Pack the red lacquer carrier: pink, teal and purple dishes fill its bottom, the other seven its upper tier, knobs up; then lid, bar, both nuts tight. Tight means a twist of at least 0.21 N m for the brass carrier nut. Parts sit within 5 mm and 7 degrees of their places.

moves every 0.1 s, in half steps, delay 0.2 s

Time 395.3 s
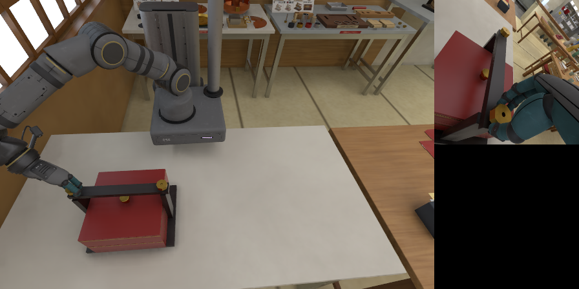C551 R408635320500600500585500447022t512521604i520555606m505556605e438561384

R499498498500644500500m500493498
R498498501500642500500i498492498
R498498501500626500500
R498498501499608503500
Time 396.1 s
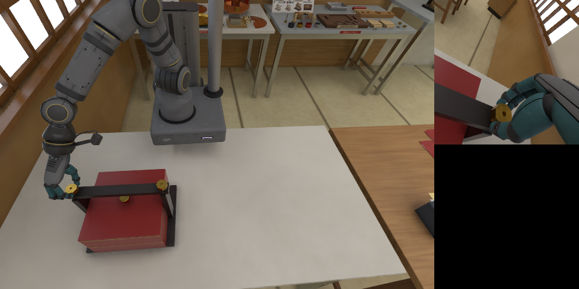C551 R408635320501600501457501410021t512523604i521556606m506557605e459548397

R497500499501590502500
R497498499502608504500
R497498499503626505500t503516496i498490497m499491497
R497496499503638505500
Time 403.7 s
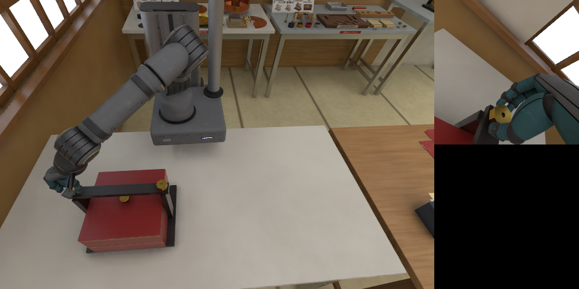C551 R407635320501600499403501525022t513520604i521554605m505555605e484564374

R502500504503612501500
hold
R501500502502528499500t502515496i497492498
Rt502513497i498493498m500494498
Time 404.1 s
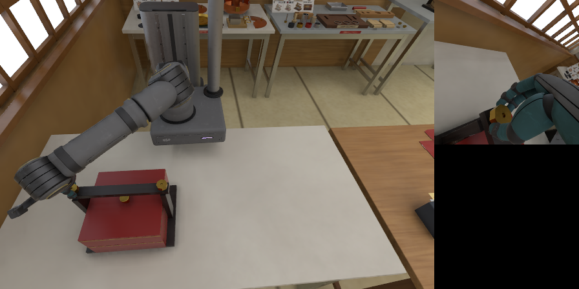C551 R408635320499600499448500586021t512520604i521554605m505555605e475581359

Rt502515496i498492498
Rt501515496
Rt501510498i499494499m500496499
R501500502502496499500t500502500i500499500m500499500
Rt500499500i500501500m500501500
R500500500500494500500t500499500i500502500m500501500
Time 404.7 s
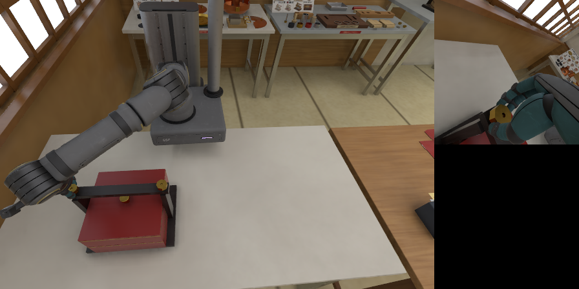C551 R408635320500600500452500588022t513520604i521554605m505555605e473582358

R500500500500482500500t500499500i500502500m500502500
R500498500500442500500t500498500i500503500m500503500
R500498500500400500500t500495500i500507500m500506500
R500498500500370500500t499495500i499507500m500506500
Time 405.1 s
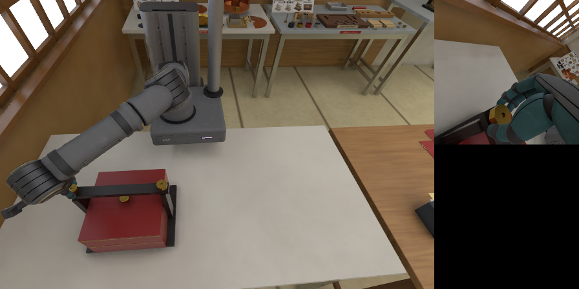C551 R408636320500600500449500586026t513518605i521556606m505557605e474581358

R500498500500358500500t500498500
R502500499501352502500
R502500499501352502500t500501500
R504502498500352500500
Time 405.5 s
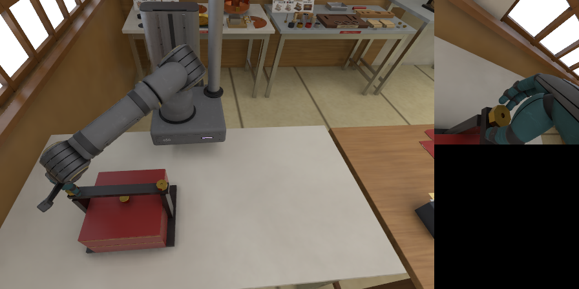C551 R407635320501600500405501530037t513514605i520564606m505563605e484565373

R502504499500358500500
R502500499498376501500
R501494497496396502500
R501490497495410503500
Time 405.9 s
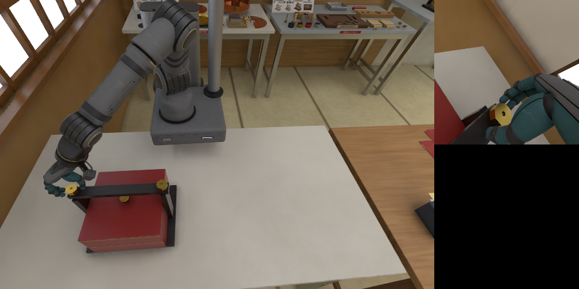C551 R408637320502600502413503451037t513514605i520564606m505564605e470551389

R499490498496414502500
R497490499496414502500
R496492497496412502500
R498494496496404500500
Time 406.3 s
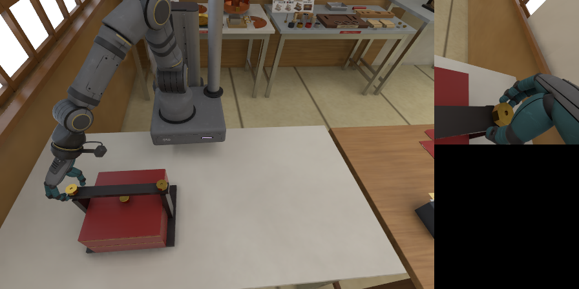C551 R408637320501600502444502417037t513514605i520564606m505564605e460548396

R499494494496386497500
R499494494496370497500
R498496496496358497500
R499498498496354497500e421560436
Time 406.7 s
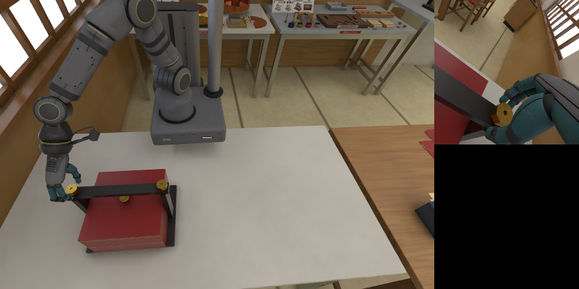C551 R408636320499600502494502400037t513514605i520564606m505564605e451550397

R498500501499352498500
R498500501499352498500
R499500503499354498500
R499500503501372497500
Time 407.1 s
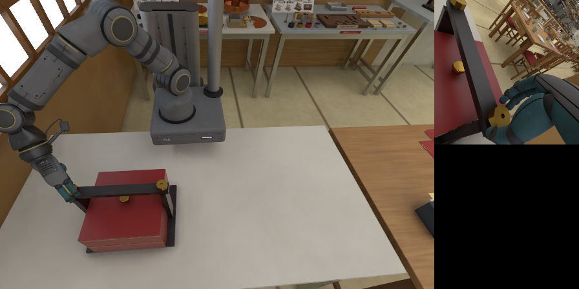C551 R408635320499600500576501435037t513514605i520564606m505564605e436562385

R499500503502414499500
hold
hold
hold
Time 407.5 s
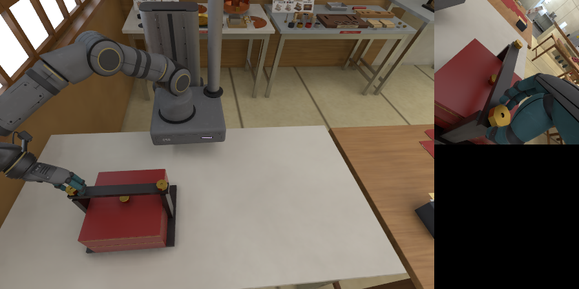C551 R408635320500600500600500495037t513514605i520564606m505564605e430573376

R500500500
Rt500502500i500498500m500499500
Rt500505500i500494500m500495500
R500500500500502500500t500505500
R500500500500504500500t500505500i500494500m500495500
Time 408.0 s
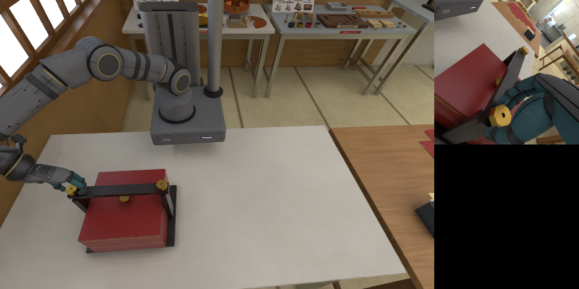C551 R408635320500600500600500498035t513515605i520563606m505563605e430573376

Rt500505500i500494500m500495500
R500500500500506500500t500499500i500494500m500495500
R502500499500510500500t500501500i500498500m501500500
R499500498500544500500t500508498i500497499m500498499
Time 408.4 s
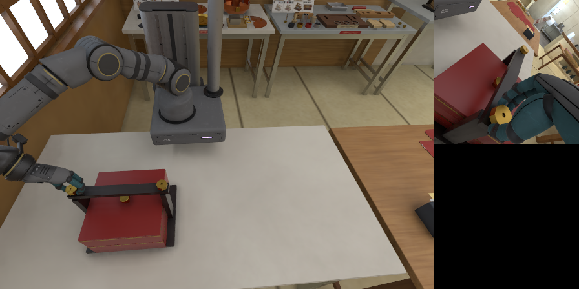C551 R408635320500600500600500497025t513519605i520556606m505557605e430573376

R499500498500586500500t501515497i499494498m500496498
R499498498500620500500t502519495i499492497m500493497
R502498499500638500500
R502498499500644500500t503518495i498490497m500493498
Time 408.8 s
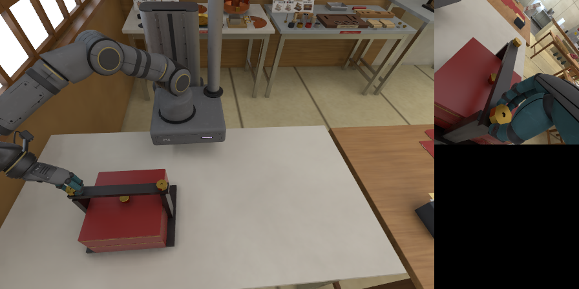C551 R408636320500600500595500468023t512520604i520555606m505556605e433565382

R500498500500644500500
R500498500500644500500
R498498501498644501500
R500498500498630501500
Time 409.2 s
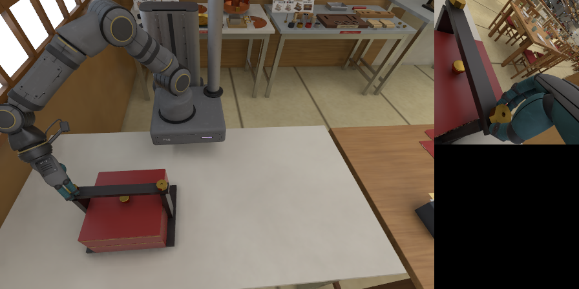C551 R408636320500600501551501414022t512521605i520555605m506555605e442555390

R500498500498610501500
R500498500498594501500
R500500500498586501500
R502500499498582501500t504516495m499492497
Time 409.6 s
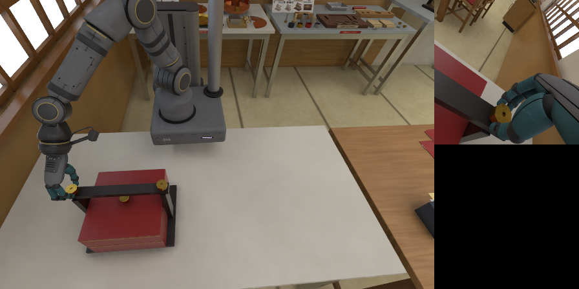C551 R408636320501600501478501402022t512521604i520556606m506556605e453549398

R501500497500580500500e571510463
R501500497501582502500
R499500498504598503500
R499498498502618504500
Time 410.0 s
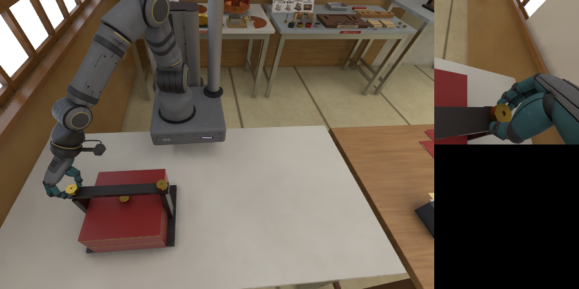C551 R408636320502600500431501428022t513522604i520556606m505556605e465549394

R499496498503634505500
R499496498503642505500
R499498498503646505500t501517496m500495499
R499498498504646503500
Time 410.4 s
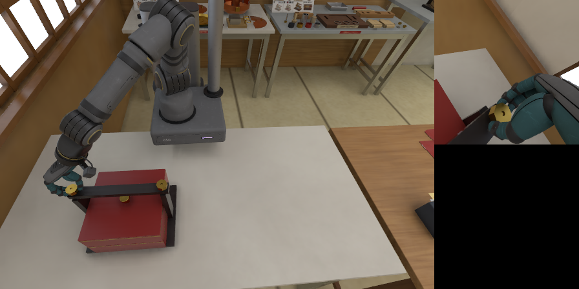C551 R408636320502600499401502486022t514521604i520556606m505555604e482560378

R502500499503646501500
R502500499503642501500
R501500502504608500500
R501500502504562500500
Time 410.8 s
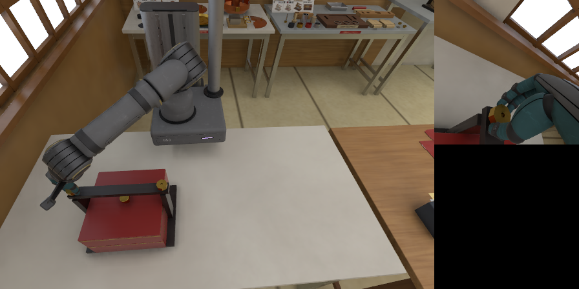C551 R408636320500600498423501564022t512521605i520555605m505555605e479576362

hold
hold
R500500500502502499500
hold
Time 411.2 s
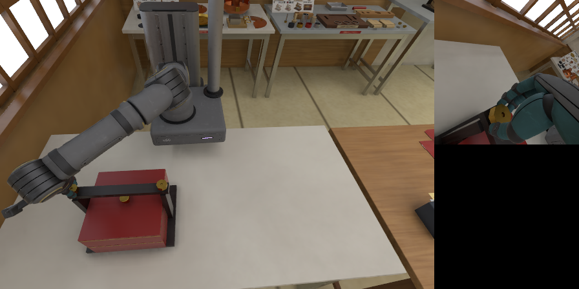C551 R408636320500600499451500587022t512521605i520555605m505555605e473581358

hold
hold
Rt502511497i499494498m500497498
R500500500500498500500t500502500i500499500m500499500
R500500500500496500500t500499500i500501500m500501500
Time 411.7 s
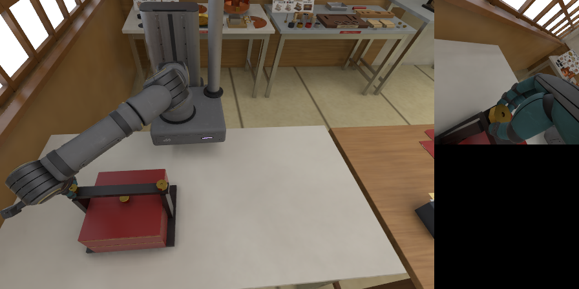C551 R408636320500600500452500588022t512521605i520555605m505555605e473582358

R500500500500488500500t500499500i500501500m500502500
R500500500500450500500t500498500i500502500m500502500
R499498498500408500500t500498500i500503500m500503500
R500498500500374500500t500494500i500508500m500507500
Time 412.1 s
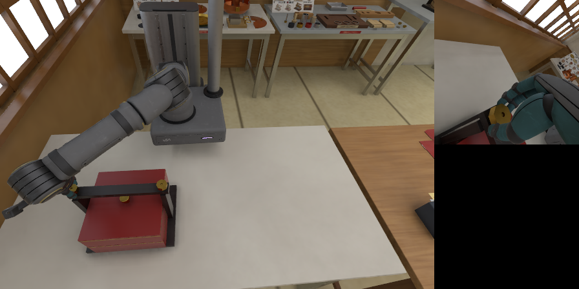C551 R408636320500600500444500583026t512518605i520557606m505557605e475580359

R500498500500360500500t500496500i500506500m500507500
R500500500501354502500m501504500
R502500499501352502500t501500500
R502502499500352500500
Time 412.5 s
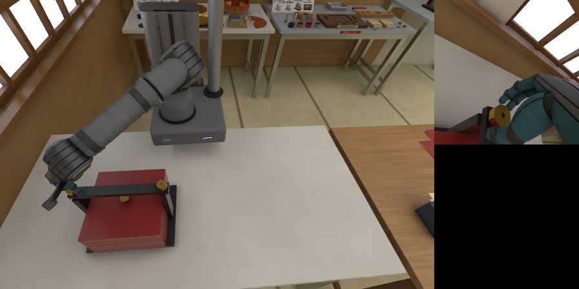C551 R407635320501600500403501524037t512514605i520564606m505564605e484566372

R503502501500356500500
R502500499498374501500
R502496499496394502500
R499492498496408502500
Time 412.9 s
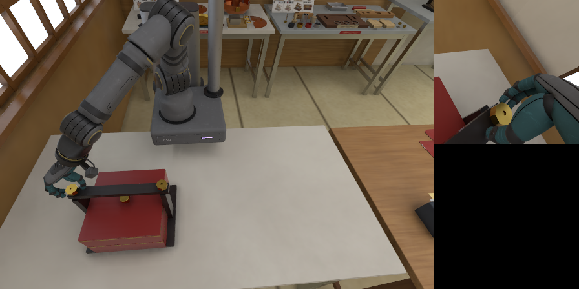C551 R408637320502600502416502446037t513514605i520564606m506564605e471552389

R497492499496414502500
R497490499496414502500
R496492497496414500500
R498492496497408499500
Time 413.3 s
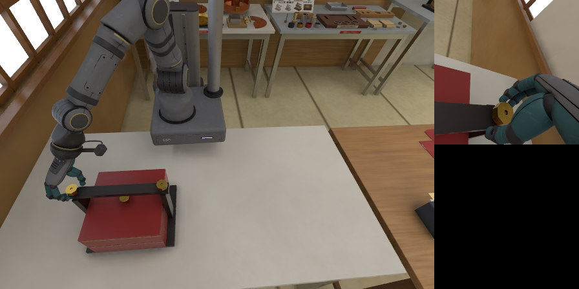C551 R408637320500600502453502412037t513515605i520564606m506564605e458549397

R499494494496390497500
R500496496496372497500
R500496496496360497500
R499496498496354497500
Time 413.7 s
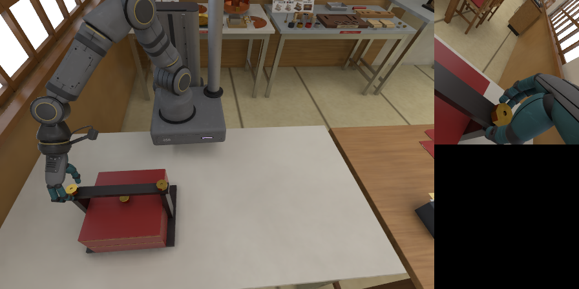C551 R408636320499600502510502400037t513515605i520564606m506564605e449551396

R500498500498354496500
R498500501498354496500
R497500504501354497500
R497500504502364499500
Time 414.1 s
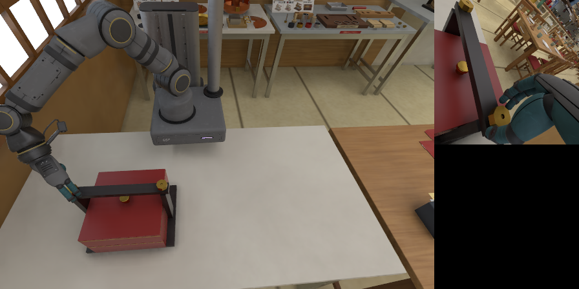C551 R408635320499600500580501440037t513515605i520564606m506564605e436561386

R499500503502404499500
hold
hold
hold
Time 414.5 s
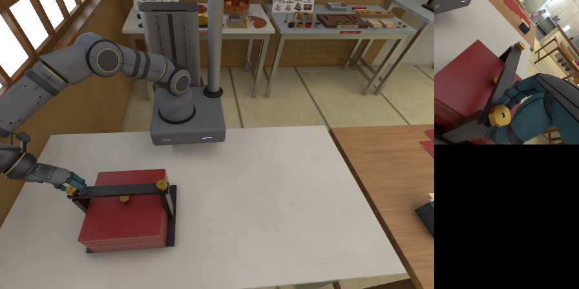C551 R408636320500600500600500496037t513515605i520564606m506564605e430573377

hold
Rt499502500i500498500
Rt499506500i500494500m500495500
R500500500500502500500i500494500
R500500500500504500500t500506500i500493500m500495500
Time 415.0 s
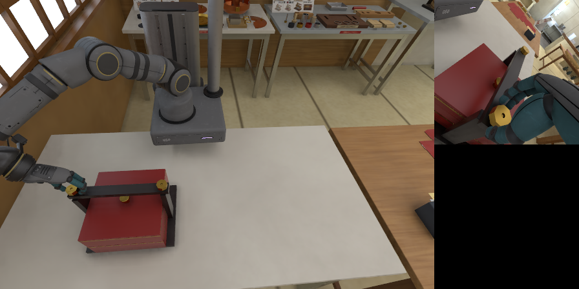C551 R408636320500600500600500498035t513515605i520563606m506564605e430573377

R500500500500506500500t500503500i500493500m500495500
R500500500500506500500t500500499i500493499m500495500
R500498500500514500500t500503499i500497499m500499500
R499500498500550500500t501510498i499496499m500498499e517464523
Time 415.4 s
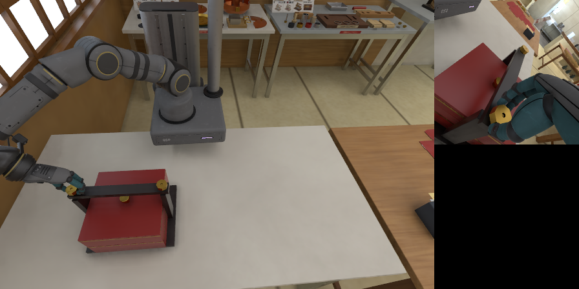C551 R408636320500600500600500496025t512519605i521556606m506558605e430573377

R499498498500594500500t502516496i498493498m499495498
R499498498500626500500t503519495i498491497m499493497
R500498500500640500500t503515496m500494498
R500498500500644500500t503517496
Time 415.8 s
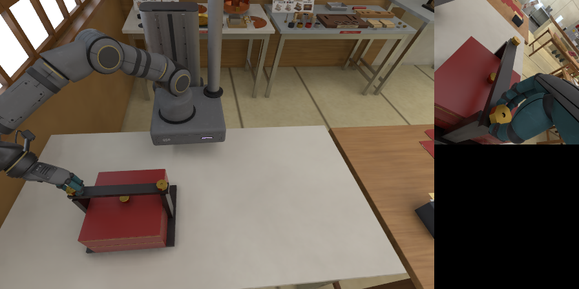C551 R408636320500600500594500465023t512521604i521556606m505557605e434565383

R500498500500644500500t503518495i498490497
R500498500500644500500
R498498501498642501500m499494498
R498498501498626501500
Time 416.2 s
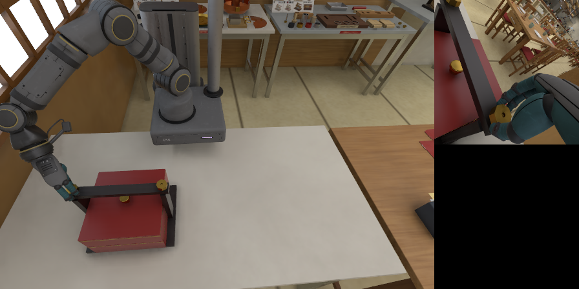C551 R408636320500600501548501412022t512521604i521555605m506556605e442555391

R498498501498606501500
R500498500498592501500
R500500500499584503500
R501500497501582502500t503515496i498488497
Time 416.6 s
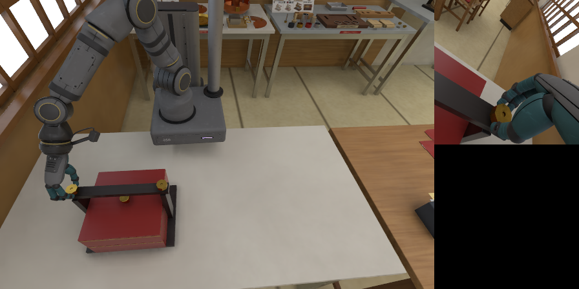C551 R408636320501600501469501405021t512523604i520557606m505557605e456548398

R501500497501580502500e572510461
R499500498501584502500
R499500498502602504500
R497498499502622504500
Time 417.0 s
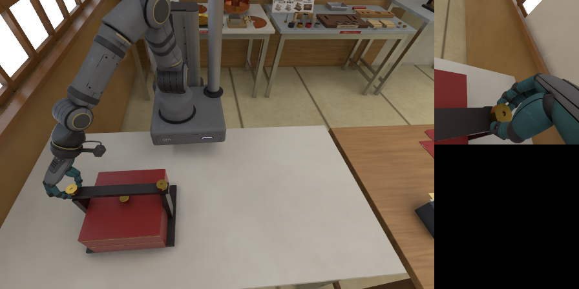C551 R408636320502600500429501430021t512523604i521557606m505557605e466549393

R497496499503636505500
R499498498503642505500
R500498500505646504500
R500500500504646503500
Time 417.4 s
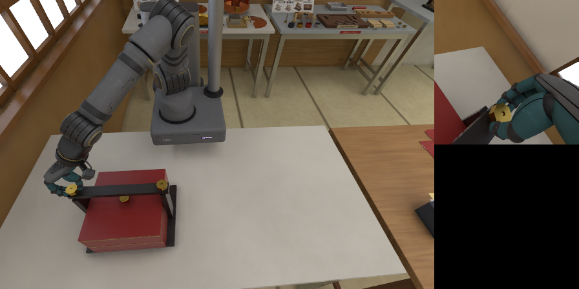C551 R408636320502600499401502490021t513522605i521556606m505555605e481560378

R500500500503646501500
R501500502503638501500
R501500502504598500500
R501500502504554500500
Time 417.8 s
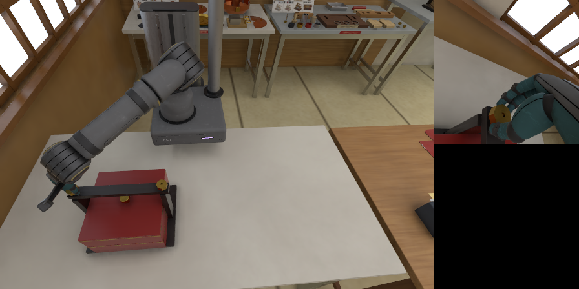C551 R408636320500600498426501567021t511521605i520555606m505555605e478576362

hold
hold
hold
hold
